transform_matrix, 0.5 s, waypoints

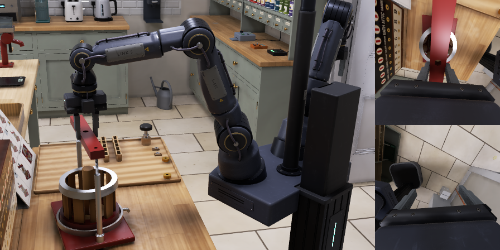R 182 -566 1167, 0 0 -100, 0 -100 0, 110. L 263 602 1169, 0 0 -100, -34 -94 0, 38. Base. Camera -883 1291 1704, 68 -64 -36, -68 -73 3
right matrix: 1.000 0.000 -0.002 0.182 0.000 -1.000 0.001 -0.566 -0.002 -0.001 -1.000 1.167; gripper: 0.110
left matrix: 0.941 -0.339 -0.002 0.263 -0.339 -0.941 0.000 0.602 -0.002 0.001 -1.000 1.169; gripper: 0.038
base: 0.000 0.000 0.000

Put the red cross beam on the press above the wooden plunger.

right matrix: 1.000 0.000 -0.002 0.182 0.000 -1.000 0.001 -0.566 -0.002 -0.001 -1.000 1.166
left matrix: 0.941 -0.339 0.001 0.264 -0.339 -0.941 -0.001 0.601 0.001 0.000 -1.000 1.164; gripper: 0.000
